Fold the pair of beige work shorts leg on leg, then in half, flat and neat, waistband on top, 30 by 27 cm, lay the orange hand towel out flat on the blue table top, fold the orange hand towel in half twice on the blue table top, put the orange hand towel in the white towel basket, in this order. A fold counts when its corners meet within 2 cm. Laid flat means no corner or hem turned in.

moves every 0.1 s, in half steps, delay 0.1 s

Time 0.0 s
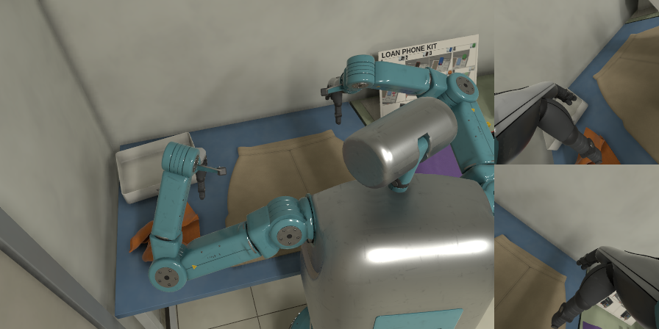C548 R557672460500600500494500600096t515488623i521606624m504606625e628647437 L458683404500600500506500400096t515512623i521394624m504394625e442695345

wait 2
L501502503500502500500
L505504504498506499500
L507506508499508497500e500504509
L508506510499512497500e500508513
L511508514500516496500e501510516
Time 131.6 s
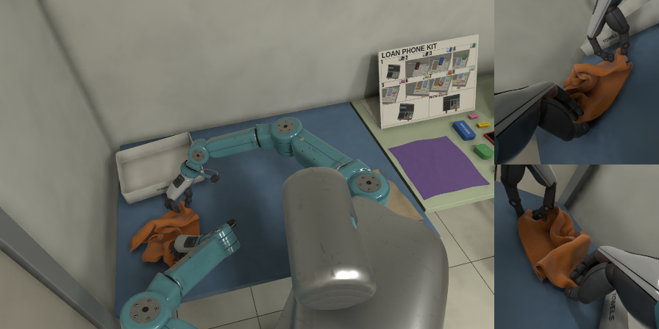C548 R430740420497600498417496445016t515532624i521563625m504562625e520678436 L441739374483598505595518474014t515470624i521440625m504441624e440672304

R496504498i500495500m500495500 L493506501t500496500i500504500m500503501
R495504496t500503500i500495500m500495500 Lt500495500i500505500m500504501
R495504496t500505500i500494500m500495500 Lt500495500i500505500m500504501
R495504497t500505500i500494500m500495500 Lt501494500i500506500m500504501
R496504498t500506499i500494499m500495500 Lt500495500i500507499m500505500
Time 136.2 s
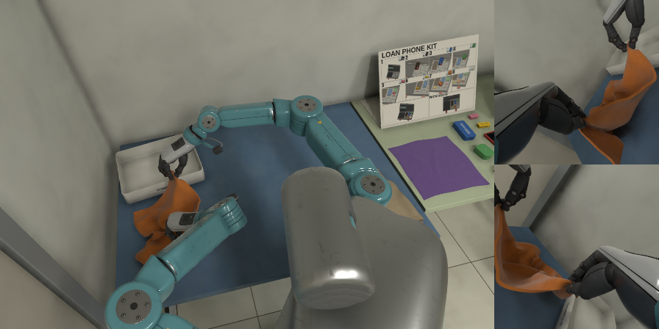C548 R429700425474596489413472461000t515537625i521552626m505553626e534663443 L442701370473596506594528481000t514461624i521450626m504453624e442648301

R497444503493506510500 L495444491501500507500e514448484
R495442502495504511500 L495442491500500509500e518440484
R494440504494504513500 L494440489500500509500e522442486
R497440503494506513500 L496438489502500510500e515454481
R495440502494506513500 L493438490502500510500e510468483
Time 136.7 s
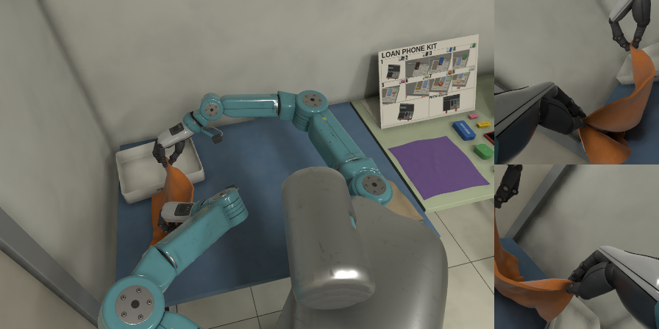C548 R428685426464592486414461466000t515537625i521552626m505553626e536659444 L441685368465593507592535481000t514461624i521450625m504453624e446634297

R492438498495506515500 L493438490502500510500e510470483
R492438498495506515500t506541478 L492438490503500512500e519456478
R491440500495506515500 L492440490502502514500e523450473
R489440499495506515500 L491440491503502512500e521458474
R487442499495508515500 L489442491501502512500e515470476
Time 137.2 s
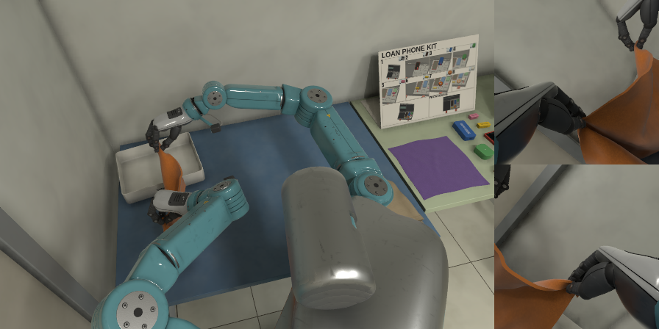C548 R425669426451586484419449473000t515537625i521552626m505553626e538656444 L439669365455589510587546481000t514461624i521450625m504453624e450623291

R486444498495506515500 L487444490501502512500e511476476
R486448498495506515500 L487446490503502512500
R487448499495506515500 L488448492503500512500
R487452499498506514500 L488452492502500510500
R487456500497506512500 L488454492502502510500
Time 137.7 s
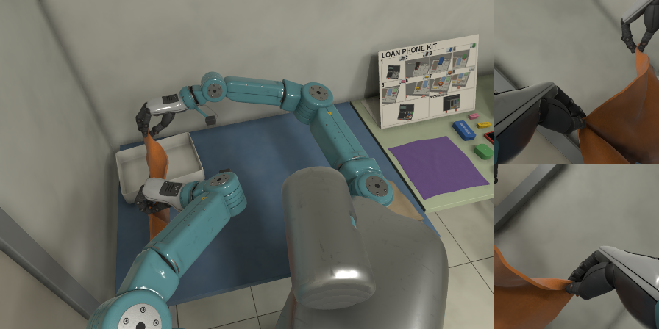C548 R422654425439578484425437480000t515537625i521552626m505553626e537652443 L435654363447584512582555482000t514461624i521450625m504453624e452618285

R487460499498504510500 L488460492502502510500
R488462497498504510500 L490464493503500508500
R488468497498504510500 L491468496503500508500
R491476500497504507500 L493472497501500507500e508488488
R496486500 L495484497e508490493
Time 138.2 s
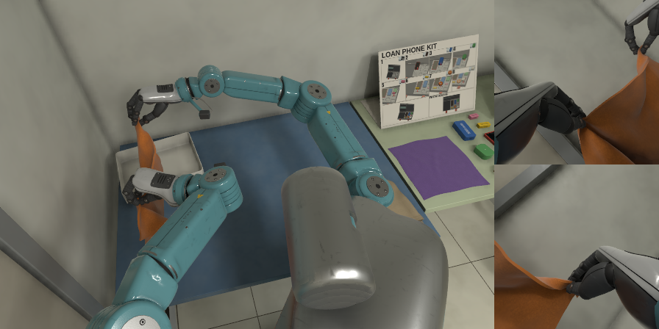C548 R418645425432572485430431484000t515537625i521552626m505553626e535650441 L432645361441580514578560482000t514461624i521451625m504453624e453616282

R498494499499500502500
hold
hold
hold
hold
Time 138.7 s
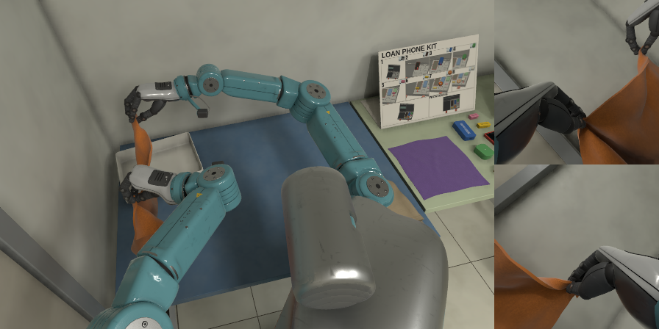C548 R417643425431571485431429485000t515537625i521552626m505553626e534650441 L432643361440579514577562482000t514461624i521451625m504453624e454615281

hold
hold
hold
hold
hold
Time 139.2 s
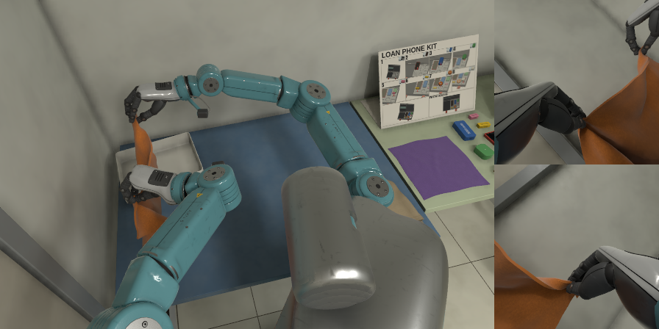C548 R417643425431571484431429485000t515537625i521552626m505553626e534650441 L432643361440579514577562482000t514461624i521451625m504453624e454615281

hold
hold
hold
hold
hold
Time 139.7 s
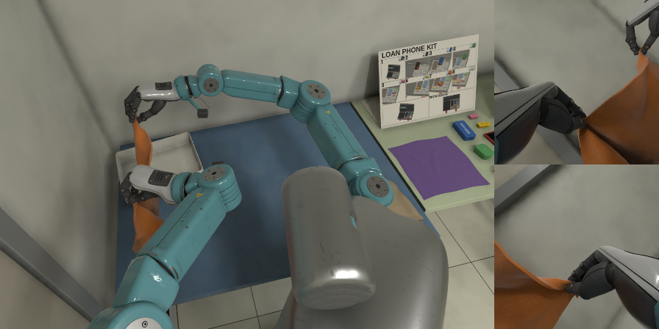C548 R417643425431571484431429485000t515537625i521552626m505553626e534650441 L432643361440579514577562482000t514461624i521451625m504453624e454615281

hold
hold
hold
hold
hold
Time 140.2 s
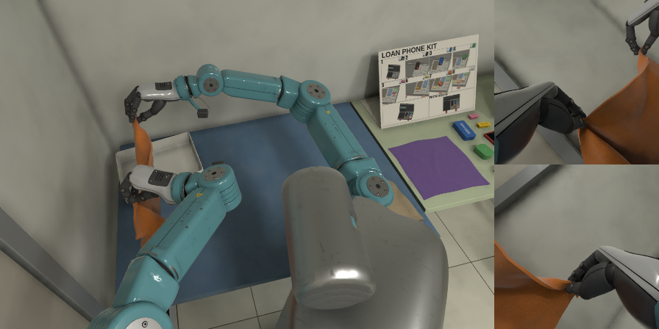C548 R417643425431571484431429485000t515537625i521552626m505553626e534650441 L432643361440579514577562482000t514461624i521451625m504453624e454615281

hold
hold
hold
hold
hold
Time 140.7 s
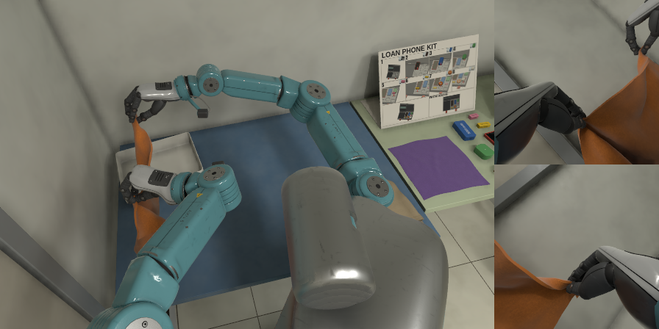C548 R417643425431571484431429485000t515537625i521552626m505553626e534650441 L432643361440579514577562482000t514461624i521451625m504453624e454615281

hold
hold
hold
hold
hold
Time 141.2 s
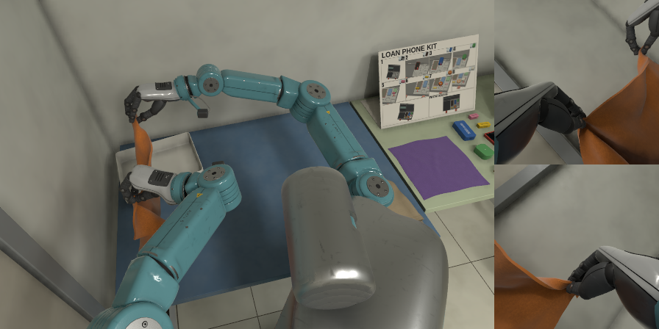C548 R417643425431571484431429485000t515537625i521552626m505553626e534650441 L432643361440579514577562482000t514461624i521451625m504453624e454615281

hold
hold
hold
hold
hold
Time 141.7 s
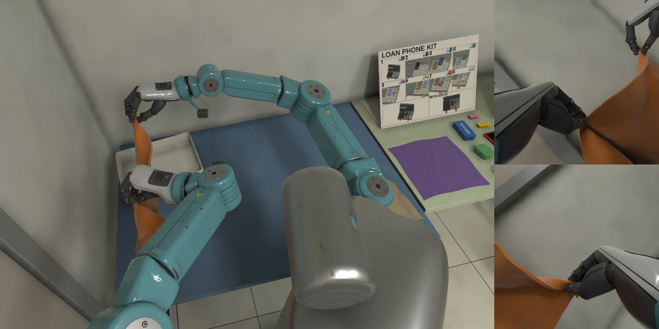C548 R417643425431571484431429485000t515537625i521552626m505553626e534650441 L432643361440579514577562482000t514461624i521451625m504453624e454615281

hold
hold
hold
hold
hold
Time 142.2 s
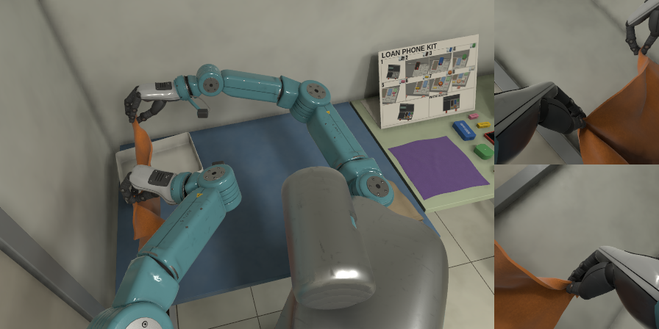C548 R417643425431571484431429485000t515537625i521552626m505553626e534650441 L432643361440579514577562482000t514461624i521451625m504453624e454615281

hold
hold
hold
hold
hold
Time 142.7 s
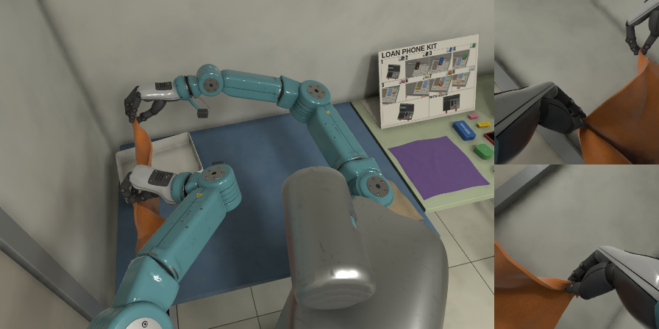C548 R417643425431571484431429485000t515537625i521552626m505553626e534650441 L432643361440579514577562482000t514461624i521451625m504453624e454615281

hold
hold
hold
hold
hold
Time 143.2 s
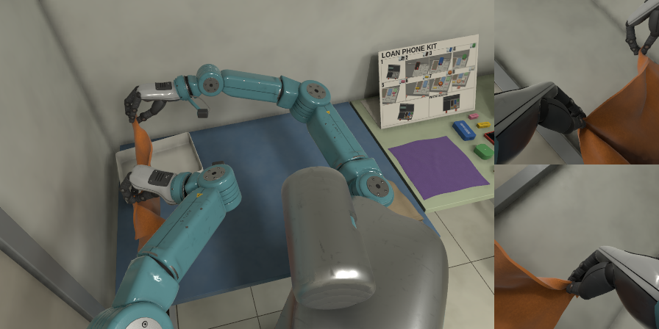C548 R417643425431571484431429485000t515537625i521552626m505553626e534650441 L432643361440579514577562482000t514461624i521451625m504453624e454615281

hold
hold
hold
hold
hold
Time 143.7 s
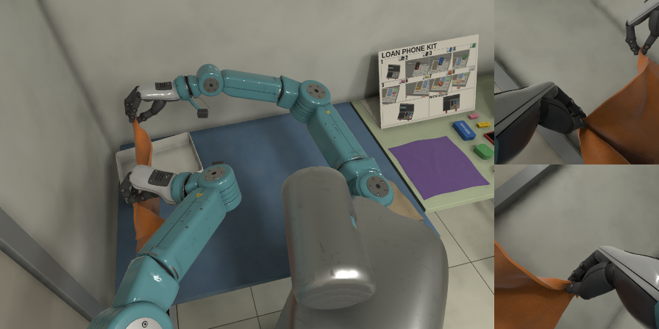C548 R417643425431571484431429485000t515537625i521552626m505553626e534650441 L432643361440579514577562482000t514461624i521451625m504453624e454615281

hold
hold
B497498500
B489491500
B478481500
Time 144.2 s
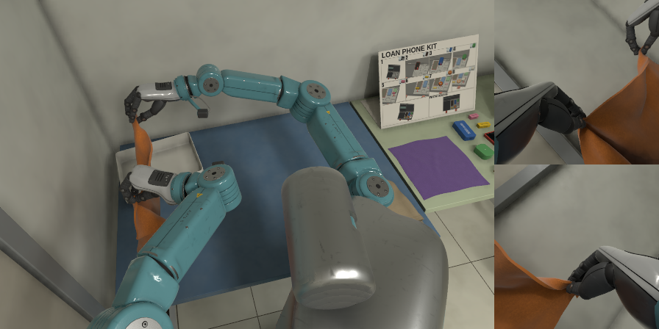C548 R418643425431571485431429485000t515537625i521552626m505553626e537650442 L432643361440579514577561482000t514461624i521451625m504453624e457615282

B467472500
B460467501
B458465501
B461467501
B468473500
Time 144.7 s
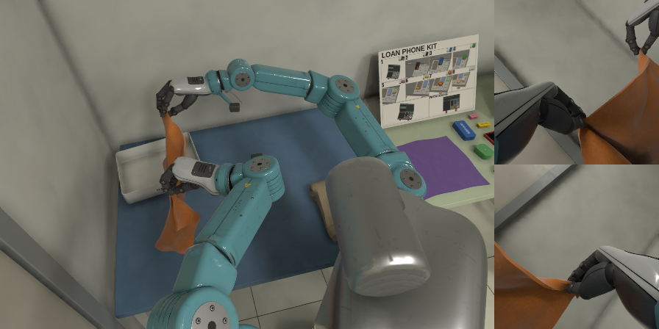C548 R443643430431571484431429485000t515537625i521552626m505553626e562650447 L457643366440579514577562482000t514461624i521451625m504453624e483615287

B478482500
B491492500
hold
hold
hold
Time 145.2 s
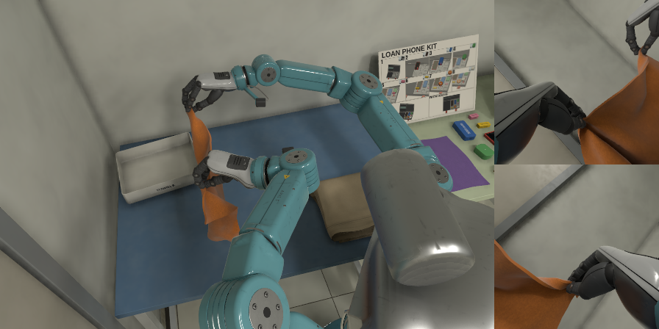C548 R453643432431571484431429485000t515537625i521552626m505553626e570650449 L467643369440579514577562482000t514461624i521451625m504453624e490615289

hold
R502498501
hold
hold
hold
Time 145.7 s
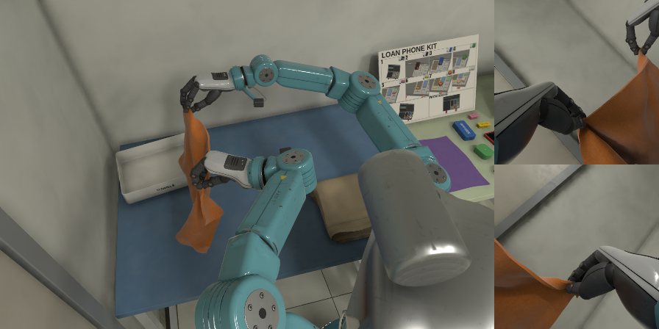C548 R453643432431571484431429485000t515537625i521552626m505553626e570650449 L467643369440579514577562482000t514461624i521451625m504453624e490615289

hold
hold
hold
hold
hold
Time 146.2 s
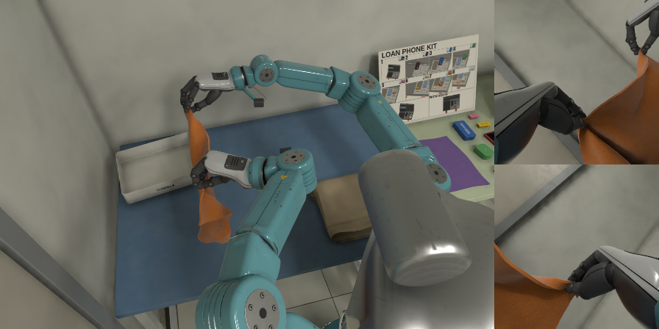C548 R453643432431571484431429485000t515537625i521552626m505553626e570650449 L467643369440579514577562482000t514461624i521451625m504453624e490615289

hold
hold
R500500496 L500508496
R502500492 L502516492499502497500
R503500488 L501522489499504497500
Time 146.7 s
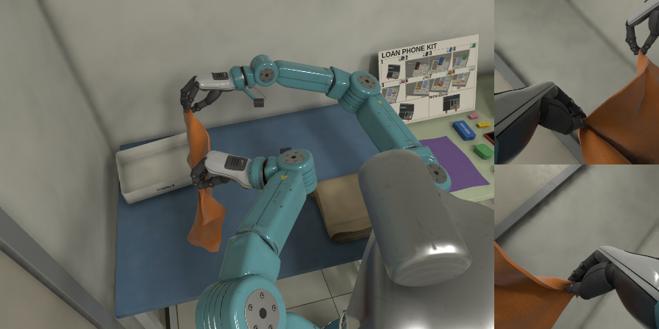C548 R453643432431571484431429485000t515537625i521552626m505553626e570650449 L467644368440579514577562482000t514461624i521451625m504453624e489616288

R503500488 L501524489499504497500
R503502488 L502530490499504497500
R503504488 L502532490499504497500
R502506490 L502534492499504497500
R502506490 L502534492500504496500
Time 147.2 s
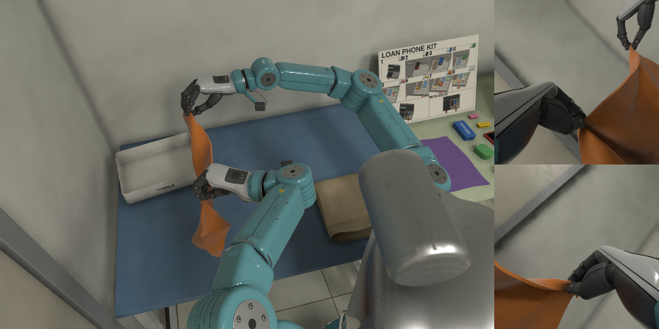C548 R453644429431571484431429485000t515537625i521552626m505553626e571649449 L467651366442580515577560479000t514461624i521451625m504453624e486618286

R503508493 L501538494500504496500e490510493
R503508493 L501538494498504495500
R503510495 L502540496498506495500
R502510496 L502540496500506496500
R502514496 L501542498500506496500
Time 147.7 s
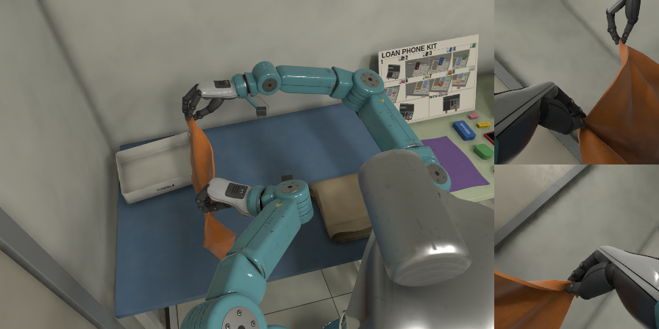C548 R454646427431571484431429485000t515537625i521552626m505553626e572649450 L468662364447583517579556475000t514461624i521451625m504453624e482622284

R503514499 L500542500497506497500
R503520503 L501546503497504497500e490516508
R502524505 L501546507498502495500e491514511
R502530510 L501548512498504495500e491518516
R500534515 L500546515500504496500
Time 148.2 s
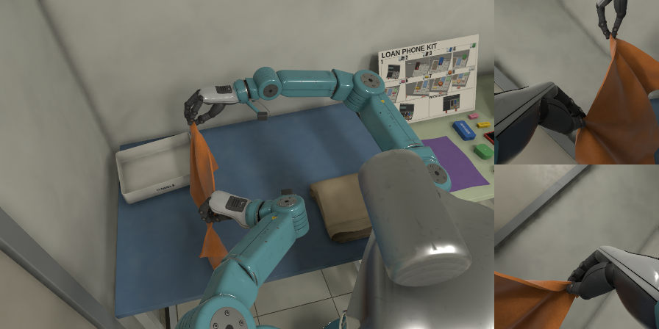C548 R455651427431571484431429485000t515537625i521552626m505553626e573651451 L468674365451585518580553471000t514460624i521451625m504453624e479627287

R501534518 L500540520500504496500
R500530520 L499532522
R501526522 L500526524499502497500
R500522524 L502522525
R498518528 L501518527
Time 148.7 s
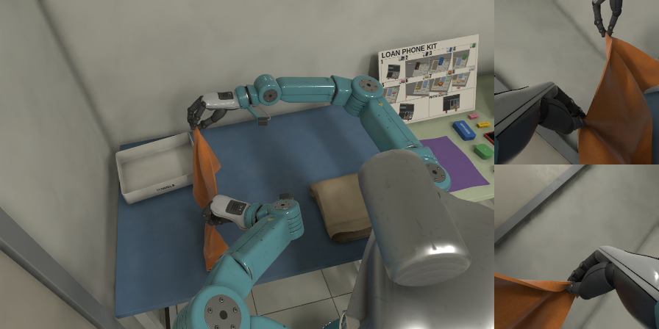C548 R455659432431571484431429485000t515537625i521552626m505553626e574658452 L468683371454587519581550468000t514460624i521451625m504453624e478632293

R497516530 L500514529500502500500
R498514532 L501512531
R498514532 L500510533e507504528
R498510532 L501506531e509504528
R497508530 L502504529500502500500e509502524
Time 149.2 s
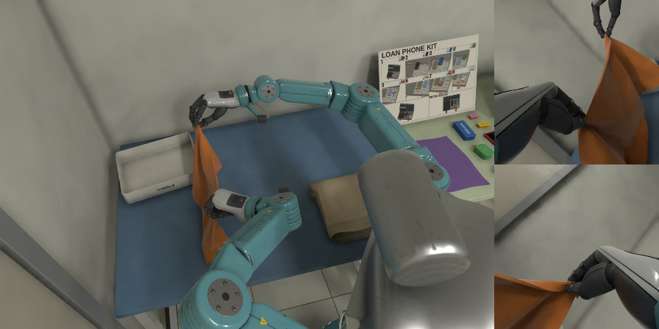C548 R454663440431571484431429485000t515537625i521552626m505553626e573663453 L468686378454587519580550468000t514460624i521451625m504453624e479634299

R498506528 L503504528
R498506523 L500502524
R500502515 L500500513
hold
hold
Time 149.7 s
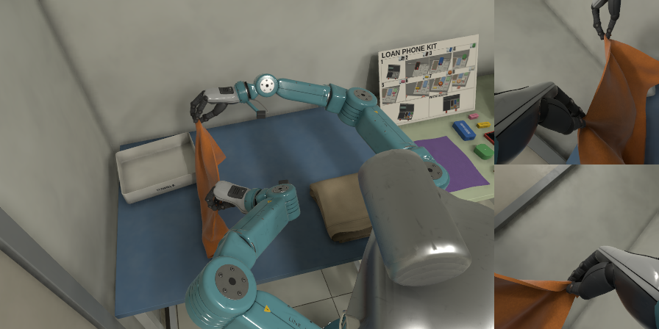C548 R454665446431571484431429485000t515537625i521552626m505553626e572666452 L469687384454587519580550467000t514460624i521451625m504453624e480635304

L500500500
R500500500
hold
hold
hold
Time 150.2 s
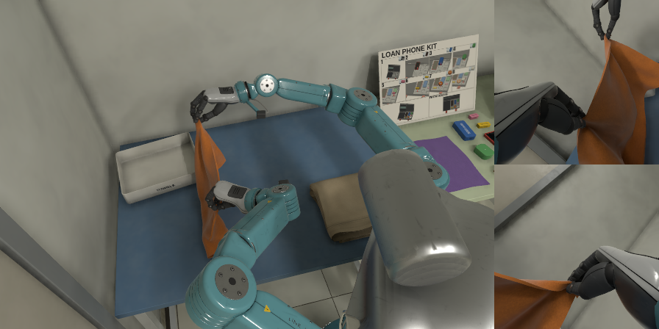C548 R454664446431571484431429485000t515537625i521552626m505553626e572666452 L469687384454587519580550467000t514460624i521451625m504453624e480635304

hold
hold
hold
hold
hold
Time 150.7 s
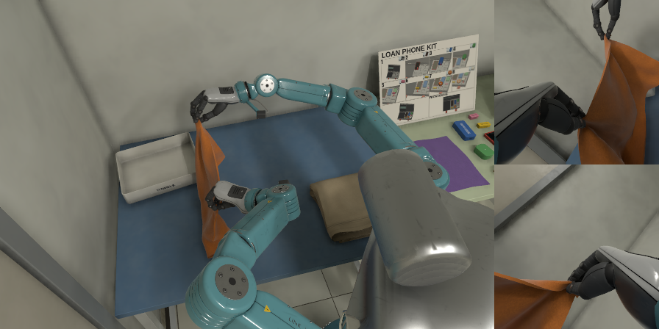C548 R454664446431571484431429485000t515537625i521552626m505553626e572666452 L469687384454587519580550467000t514460624i521451625m504453624e480635304

hold
hold
hold
hold
hold
hold
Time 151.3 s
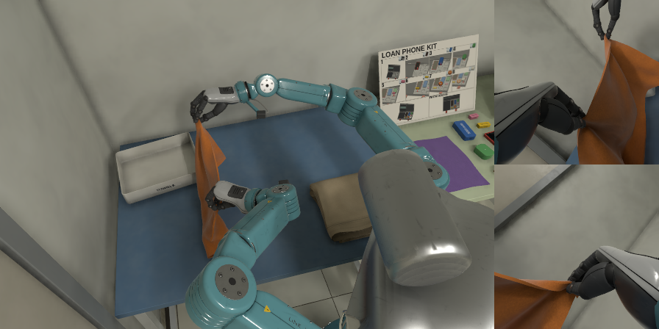C548 R454664446431571484431429485000t515537625i521552626m505553626e572666452 L469687384454587519580550467000t514460624i521451625m504453624e480635304

hold
hold
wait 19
L500498500
R500500504 L501490503
R500502509 L503482503
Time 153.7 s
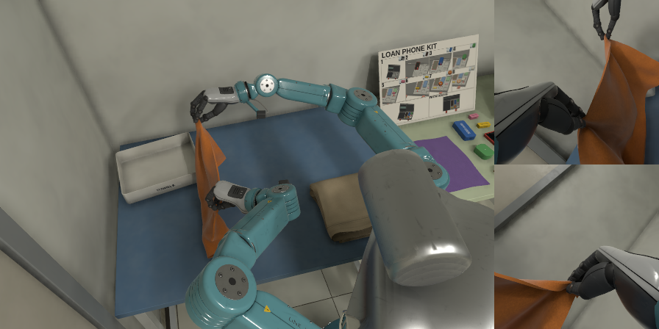C548 R454664446431571484431429485000t515537625i521552626m505553626e572666452 L469686384454587519580550467000t514460624i521451625m504453624e480635304

R503502512 L506476505
R505504513 L506472507
R507506514 L507470508
R506506516 L507470508500498500500
R508506517 L509472509
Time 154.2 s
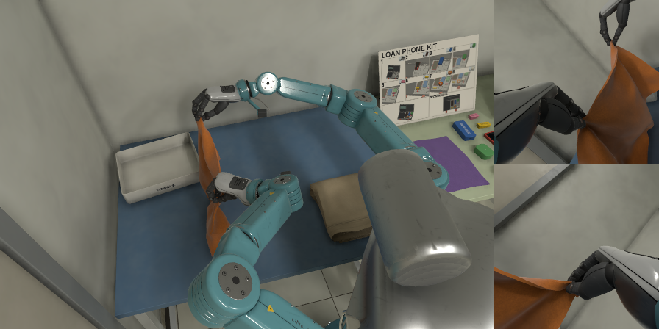C548 R455666449431571484431429485000t515537625i521552626m505553626e572667452 L470680386454587519580550467000t514460624i521451625m504453624e482633304

R510508518 L513472510
R511510518 L513478510e516484509
R513510519 L515482511
R514510517 L515490511500498500500
R515512516 L517496512
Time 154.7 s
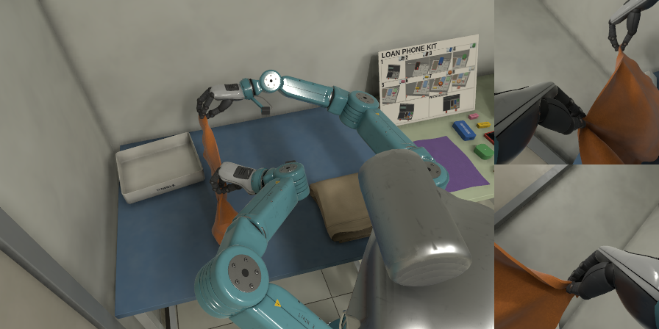C548 R458668455431571484431429485000t515537625i521552626m505553626e575670453 L474674389454587518581550468000t514460624i521451625m504453624e486629307

R517514516e517502506 L518500513
R518514517 L520500514
R519514515 L521502512
R522518514 L521504512e504512520
R522520514 L523508513e502518521
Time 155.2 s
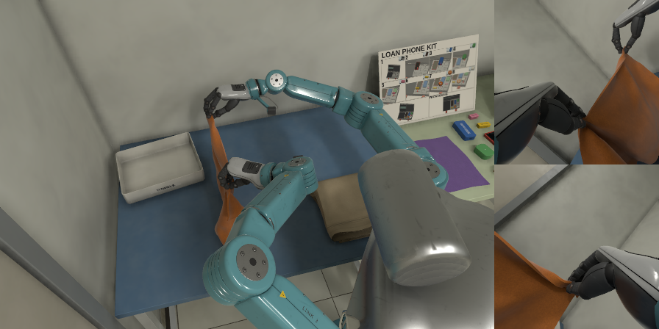C548 R463671458431571484431429485000t515537625i521552626m505553626e578671454 L479674392454587518581550468000t514460624i521451625m504453624e488629311

R523518513 L523510513e503520523
R523518513 L521512512e502520521
R522516510 L521512512e502518519
R520518509 L522516510e503522521
R520516509 L519516511e502524521
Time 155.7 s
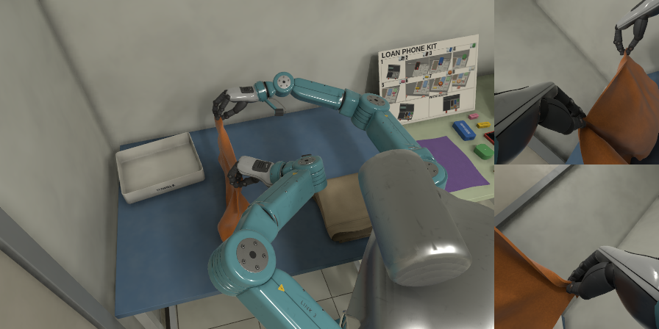C548 R469677462431571484431429485000t515537625i521552626m505553626e585675455 L485677395454587518581550468000t514460624i521451625m504453624e489635317

R518514508 L518514508
R515510505 L515512507
R507508503 L507510503
hold
R500500500
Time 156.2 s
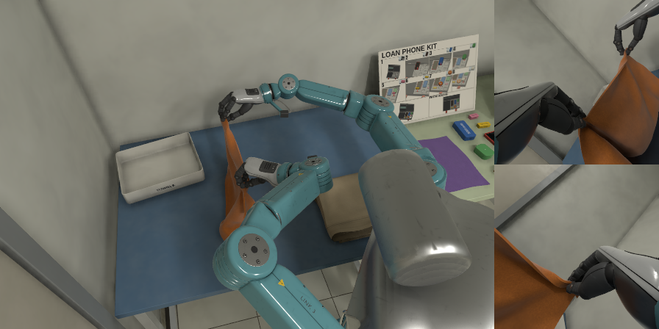C548 R472679463431571484431429485000t515537625i521552626m505553626e588676456 L488680397454587518581550468000t514460624i521451625m504453624e490638320

hold
hold
hold
hold
hold
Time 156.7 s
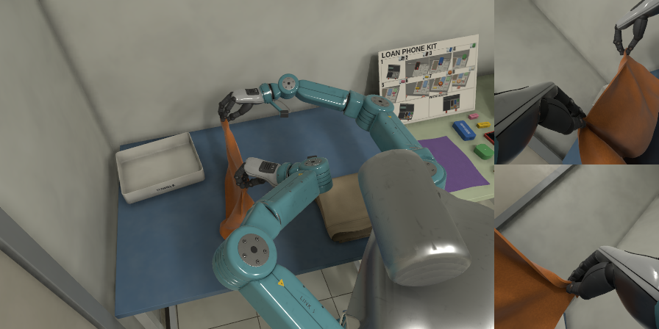C548 R472679463431571484431429485000t515537625i521552626m505553626e588676456 L488680397454587518581550468000t514460624i521451625m504453624e490638320

hold
hold
hold
hold
hold
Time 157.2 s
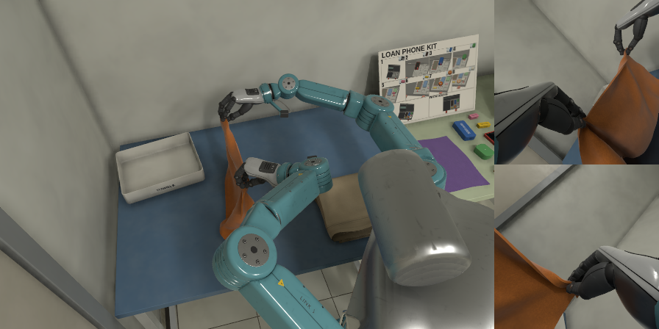C548 R472679463431571484431429485000t515537625i521552626m505553626e588676456 L488680397454587518581550468000t514460624i521451625m504453624e490638320

hold
hold
hold
hold
hold
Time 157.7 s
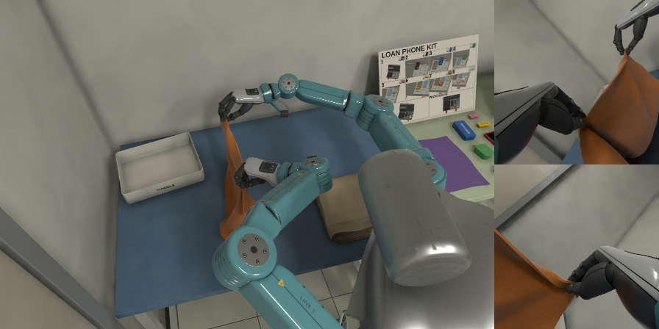C548 R472679463431571484431429485000t515537625i521552626m505553626e588676456 L488680397454587518581550468000t514460624i521451625m504453624e490638320

hold
R499492497 L501490498
R499482497500502500500 L499480497
R500476496 L496474494501500503500
R500476496 L496474494
R498474495 L496472494
R499472493 L494470493
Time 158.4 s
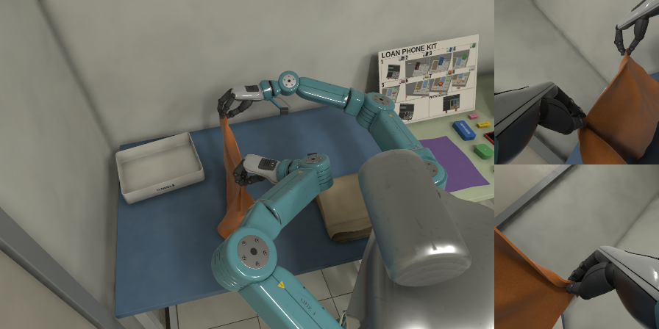C548 R472675462431571485431429485000t515537625i521552626m505553626e588674456 L487675396453586519580551469000t514460624i521451625m504453624e489636319

R497470492500502500500 L491468491501500503500
R497470492 L491468491
R496470494 L491468491
R494470493 L489470491e501480483
R493472490500502500500 L487470490501500503500
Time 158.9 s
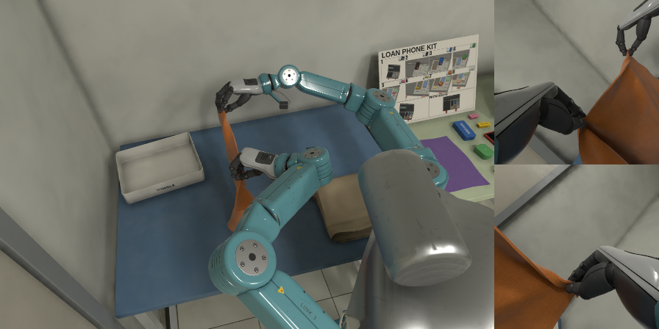C548 R471667460431571485431429486000t515537625i521552626m505553626e586669456 L485666393452586519580552469000t514460624i521451625m504453624e489631314

R494472489 L487472490
R493474490 L485476489501500503500
R492476490500502500500 L485480489
R492480490 L483486490501500503500
R492482488e496482498 L482492487
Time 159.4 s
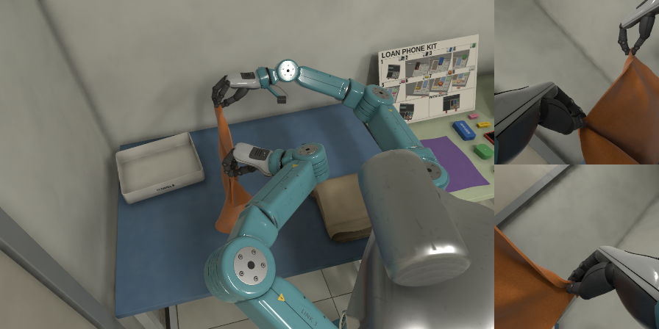C548 R469660458431571486430430487000t515537625i521552626m505553626e585667456 L481661391450584520579554469000t514460624i521451625m504453624e488629310

R489486486499502502500 L478496486
R485488484501504503500 L472498485
R482490483 L464502483
R478488481500502500500 L458502481
R472490479 L453502478
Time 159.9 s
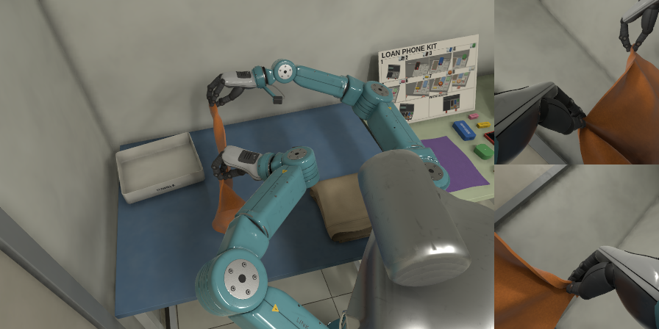C548 R466657454430570488431429488000t515537625i521552626m505553626e583663455 L475659387450584520578554469000t514460624i521451625m504453624e484630305

R470490480500504500500 L451502477
R470492480500504500500 L449504477e482504463
R472494480500504500500 L448504478
R473492481 L452504480
R473494481500504500500 L456506482
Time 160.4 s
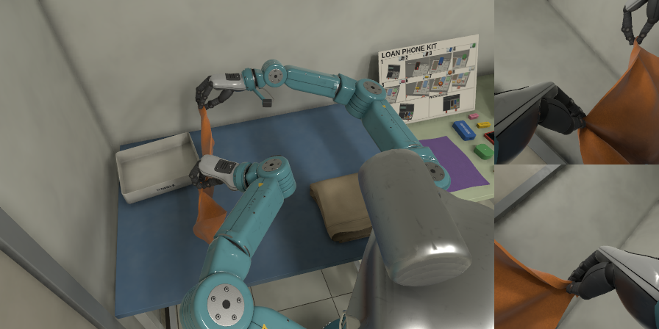C548 R458654448430571490430429490000t515537625i521552626m505553626e575659453 L460660381450584520578554469000t514460624i521451625m504453624e478632294

R478496486 L463506485
R483496488 L470504488
R492498494500502500500 L484502492
hold
L500500500
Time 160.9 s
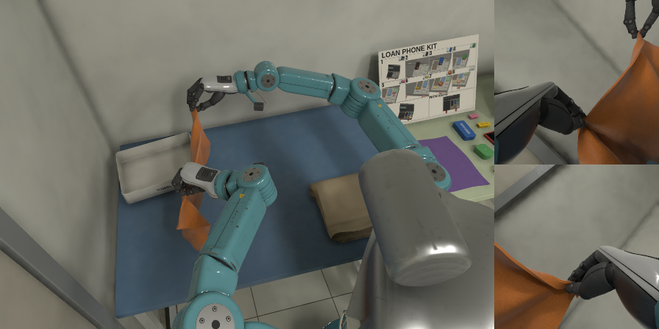C548 R453653445430571491430429492000t515537625i521552626m505553626e572657451 L453661378450584520578554469000t514460624i521451625m504453624e476634290

hold
hold
hold
hold
hold
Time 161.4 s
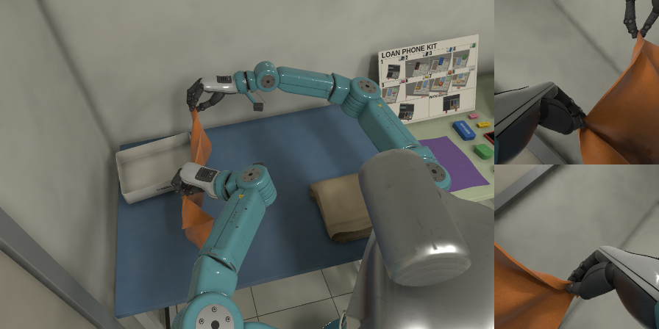C548 R453653445430571491430429492000t515537625i521552626m505553626e572657452 L453661378450584520578554469000t514460624i521451625m504453624e476634290

hold
hold
hold
hold
R497500501 L498504499
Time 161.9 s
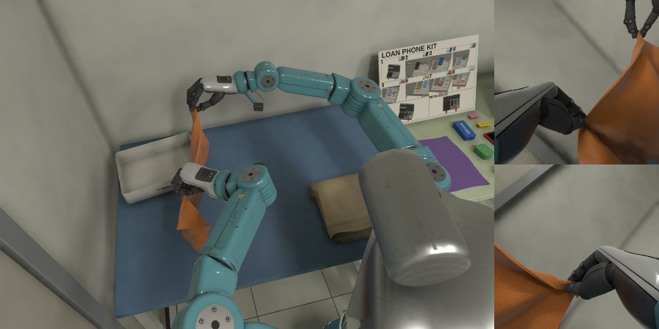C548 R453653445430571491430429492000t515537625i521552626m505553626e572657452 L453661378450584520578554469000t514460624i521451625m504453624e476634290

R497502501500502500500 L497512501
R498510504 L499526506499500497500
R500516509 L503536512498500495500
R501524516 L505542518498500495500e500512520
R502528519 L505544522498500495500
